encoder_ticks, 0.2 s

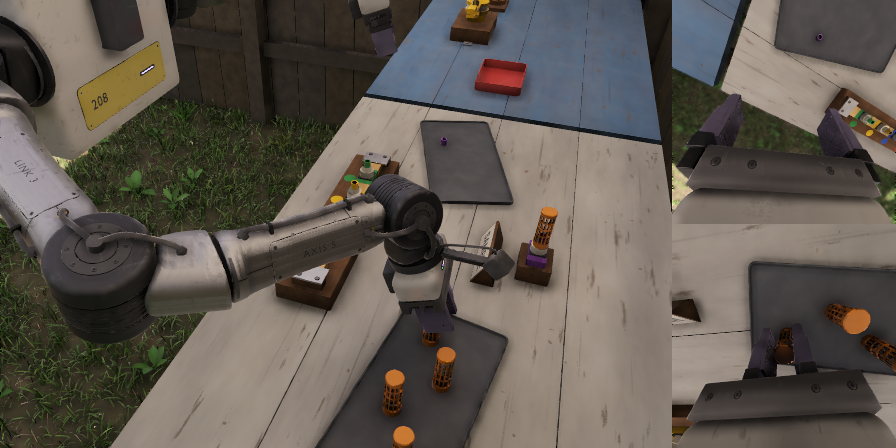R joints 77 30 -82 80 64 -74 -134, 669 -165 58, 36 3 -93, 9 -100 0, 22. L joints 69 75 -54 130 -102 100 70, 419 372 205, 29 11 -95, 34 -94 -1, 94. Torso joints 249. Camera 728 -689 628, -28 72 -63, 93 36 0
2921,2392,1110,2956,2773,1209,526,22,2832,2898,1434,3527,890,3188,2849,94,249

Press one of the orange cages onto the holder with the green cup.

2921,2392,1110,2955,2774,1209,525,12,2832,2898,1434,3528,890,3189,2849,94,249
